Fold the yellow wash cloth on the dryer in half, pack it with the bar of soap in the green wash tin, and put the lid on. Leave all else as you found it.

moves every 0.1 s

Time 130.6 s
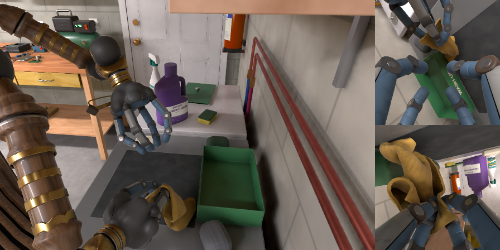C532 R481620359540528587460419544000t500494682i515505680m503513682r489502682e399533358 L476596383545577455412546490051t500535679i535500679m500465679r465500679e403581502

R505493497507504514500 L500509512496504494500
R505493498507504514500 L500508512495504495500e481513518
R504493498507504514500 L501508512495505495500
R504493498508505513500 L501508512495505495500
R505494497508505513500 L500509511495504495500
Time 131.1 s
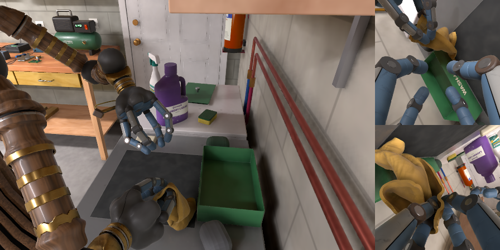C532 R485616358539527588487407534000t500494682i515505680m503513682r489502682e400531354 L477600390549568445416555493051t500535679i535500679m500465679r465500679e391589512

R505493498508504513500e498506490 L501509511495504496500
R504493498509505513500 L501509511495504496500
R504494498509505513500 L502510510494504496500
R504494497508505514500e499505490 L501511507494504496500
R504494498507504514500e498508497 L503511506494503496500
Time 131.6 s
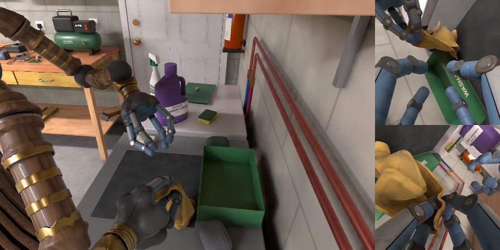C532 R488613357541524588515403519000t500494682i515505680m503513682r489502682e399531351 L478606395549557434421561493050t500535679i535500679m500465679r465500679e379596518

R504494499507504514500e498507498 L503512505494503496500
R504494499507504514500 L503512504494504497500
R504494498508504514500 L503512503494504497500
R504494498508504514500e498506491 L504512503494503497500e496499507
R504494498508504514500e498510494 L503513504494503497500
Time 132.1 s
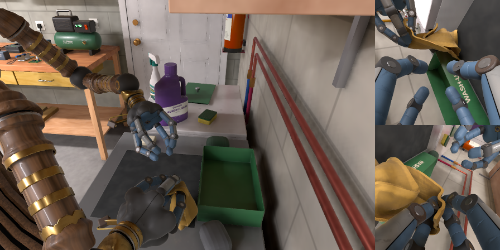C532 R491610357541523588543410504000t500494682i515505680m504513682r489502682e399531350 L481612397548546425424565491050t500535679i535500679m500465679r465500679e373598521

R503494499508503514500e497510494 L503512504494504497500
R503494499508503513500 L503512504494503498500
R504494498508504513500 L503512503494503498500
R504494498509504513500 L503511504494503498500
R502495498508503510500 L503509504495502499500
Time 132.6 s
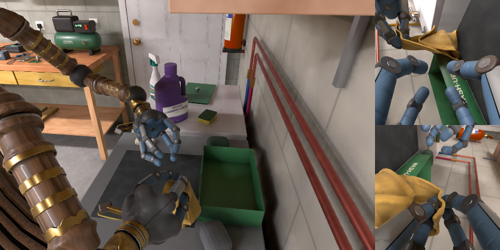C532 R494608356541520589565425487000t500494682i515505680m504513682r490502682e399532347 L483619399545535418427567488050t500535679i535500679m500465679r465500679e371597525

R501496499505502507500e497508494 L502507502497502499500
R500497499503501505500e497509496 L500504500498501499500
Le504498499
hold
hold
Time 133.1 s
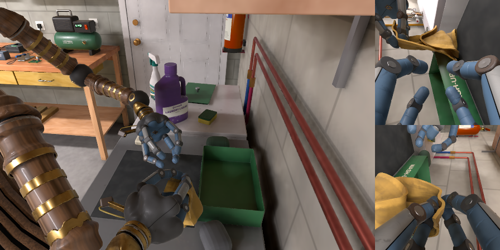C532 R495607356541519589570431483000t500494682i515505680m504513682r490502682e398533346 L484621400545531416427567486050t500535679i535500679m500465679r465500679e371597525

L498499499
hold
hold
R497499499
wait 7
R493498504
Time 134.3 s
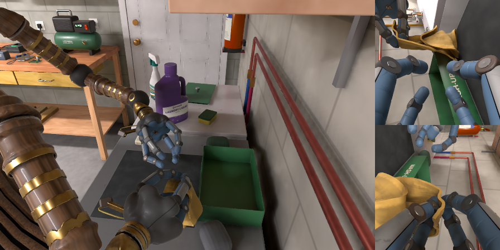C532 R495607356541519589570431483000t500494682i515505680m504513682r490502682e398533346 L484621399544531416427567486050t500535679i535500679m500465679r465500679e371597525

R488497508
R485497511
R484498512
R485498512
R487498509
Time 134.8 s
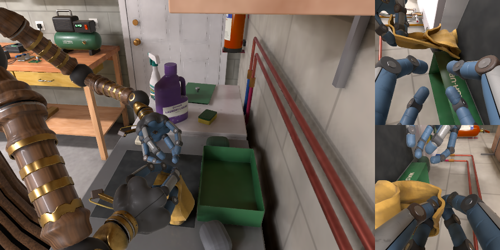C532 R488606362541519589570431482000t500494682i515505680m504513682r490502682e400527356 L484621400544531416427567486050t500535679i535500679m500465679r465500679e371597525

R491498505
hold
hold
hold
hold
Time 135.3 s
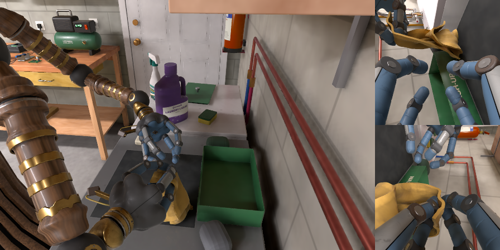C532 R486606363541519589570431483000t500494682i515505680m504513682r490502682e400526358 L484621399544531416427567486050t500535679i535500679m500465679r465500679e371597525

hold
R498497499
R497496499
R497495499
R497495499
hold
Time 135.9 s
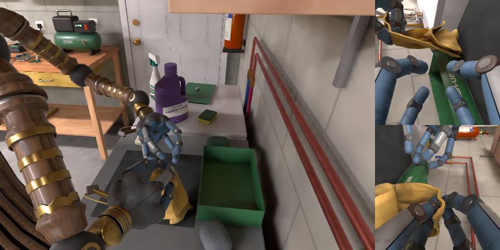C532 R486604363541519589570431483000t500494682i515505680m504513682r490502682e401525359 L484621399544531416427567486050t500535679i535500679m500465679r465500679e371597525

hold
hold
R498497499
R497495499
R497494499
R497495499
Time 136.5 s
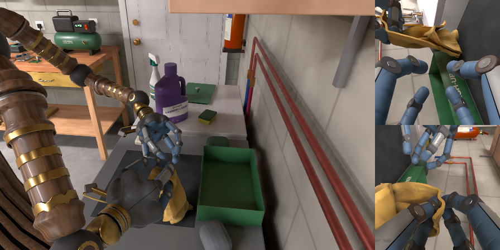C532 R485603363541519589570431483000t500494682i515505680m504513682r490502682e401523359 L484621399544531416427567486050t500535679i535500679m500465679r465500679e371597525

R497496499
R498498499
hold
hold
hold
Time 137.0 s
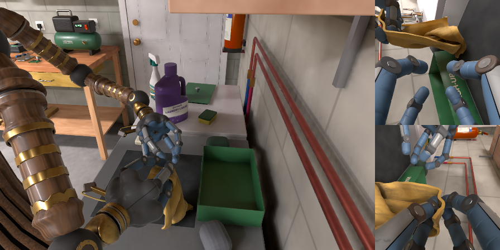C532 R485602362541519589570431483000t500494682i515505680m504513682r490502682e401523359 L484621399544531416427567486050t500535679i535500679m500465679r465500679e371597525

R498497499
R497495499
R497494499
R497495499
hold
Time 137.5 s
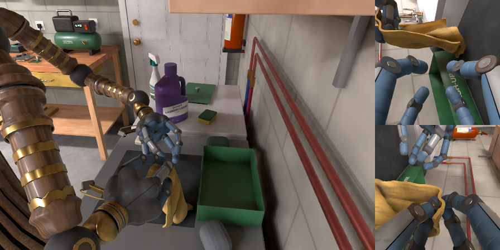C532 R484600362541519589570431483000t500494682i515505680m504513682r490502682e401521360 L484621399544531416427567486050t500535679i535500679m500465679r465500679e371597525

hold
hold
R498499499
hold
hold
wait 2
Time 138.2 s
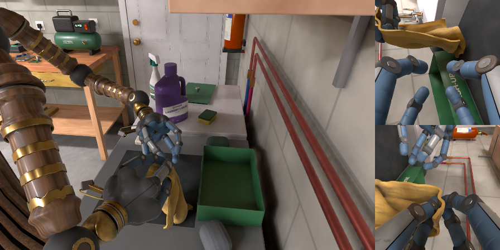C532 R484600362541519589570431483000t500494682i515505680m504513682r490502682e401521360 L484621399544531416427567486050t500535679i535500679m500465679r465500679e371597525

R498498500
R498495500
R498493499
R497493499
R497493500
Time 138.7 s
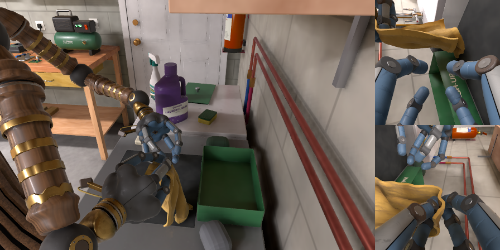C532 R484598362541519589570431482000t500494682i515505680m504513682r490502682e401519361 L484621399544531416427567486050t500535679i535500679m500465679r465500679e371597525

R498493500
R498493500
R497494499
R497494499
R497493500
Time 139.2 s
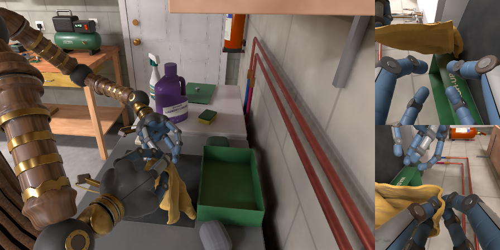C532 R483595362541519589570431482000t500494682i515505680m504513682r490502682e401517362 L484621399544531416427567486050t500535679i535500679m500465679r465500679e371597525

R497493500
R498493499
R498494499
R497494499e500502500
R497494499e500502500
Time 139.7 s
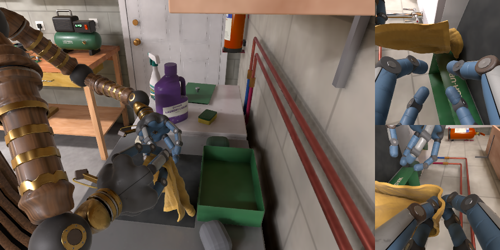C532 R483592362541519589570431483000t500494682i515505680m504513682r490502682e401514363 L484621399544531416427567486050t500535679i535500679m500465679r465500679e371597525

R498493500
R498493500
R497494499
R497493499
R497493500
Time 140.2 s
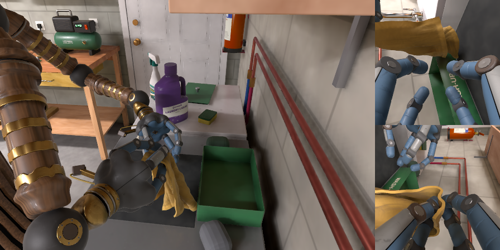C532 R482589362541519589570431482000t500494682i515505680m504513682r490502682e401512364 L484621399544531416427567486050t500535679i535500679m500465679r465500679e371597525

R498493500
R498493499
R497493499
R497494499
R498494500
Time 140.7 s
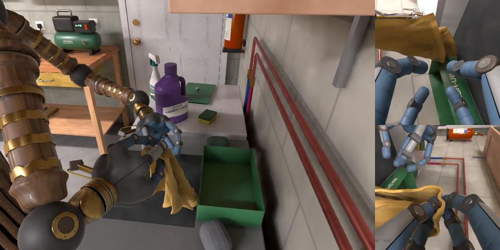C532 R482586362541519589570431483000t500494682i515505680m504513682r490502682e401509365 L484621399544531416427567486050t500535679i535500679m500465679r465500679e371597525

R498493500
R497493499
R497493499
R497494499
R498494499
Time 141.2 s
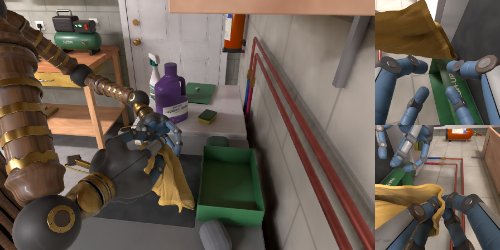C532 R481583362541519589570431483000t500494682i515505680m504513682r490502682e401506366 L484621399544531416427567486050t500535679i535500679m500465679r465500679e371597525

R498494499
R497493500
R497493500
R498494499
R498496499
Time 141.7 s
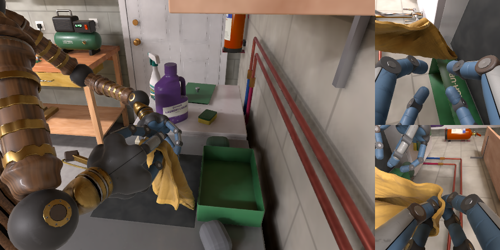C532 R481580362541519589570431483000t500494682i515505680m504513682r490502682e401504367 L484621399544531416427567486050t500535679i535500679m500465679r465500679e371597525

hold
hold
hold
hold
hold
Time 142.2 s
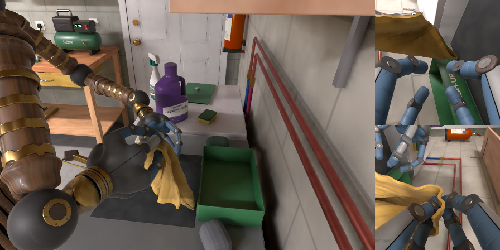C532 R481580362541519589570431483000t500494682i515505680m504513682r490502682e401504367 L484621399544531416427567486050t500535679i535500679m500465679r465500679e371597525

hold
hold
hold
hold
R501499497500501500500 L501497497500503500500t500503500i503500500m500497500r497500500
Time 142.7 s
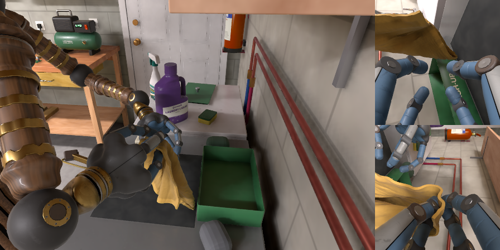C532 R481580362541519589570431483000t500494682i515505680m504513682r490502682e401504367 L484621399544531416427567486050t500535679i535500679m500465679r465500679e371597525

R504499494 L505495494500506500500
R507498491500501500500 L509494491500507500500
R509498489500502500500 L511493488499509500500i501500500m500499500
R509498489500502499500 L512492487499510499500
R509498489500502499500e501511489 L511492488499510499500
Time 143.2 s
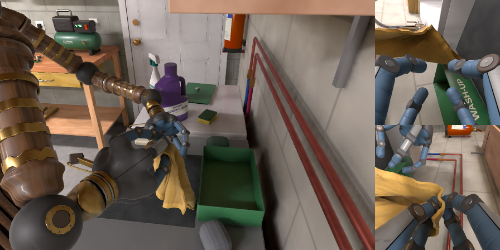C532 R486580358543519588569431481000t500494682i515505680m504513682r490502682e401505363 L489619394531530410426567497056t500538679i538500679m500462679r463500679e382592520

R509498489500503500500 L510491489499510499500
R508498490 L511491489499510499500
R508498489500502500500 L511492488499510500500
R509498489500503500500 L511492487499509500500
R507498490 L509493489499508500500
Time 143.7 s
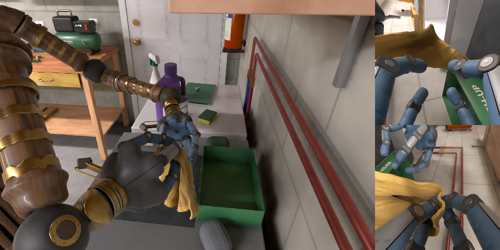C532 R492579352547519586569431478000t500494682i515505680m504513682r490502682e402507358 L495615388513528405427568510056t500538679i538500679m500462679r463500679e396586509

R505498493 L506495492499506500500
R502498496500501499500 L503496496
hold
hold
hold
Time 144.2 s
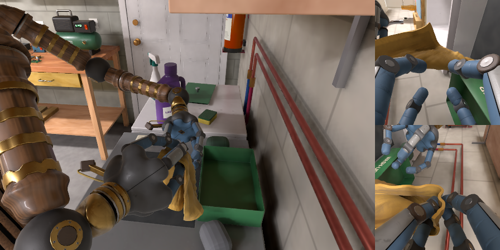C532 R494579351548519586568430478000t500494682i515505680m504513682r490502682e401508356 L497613386508527404428568513056t500538679i538500679m500462679r463500679e400583504

hold
R498498499
R498496498
R497494498
R497494498
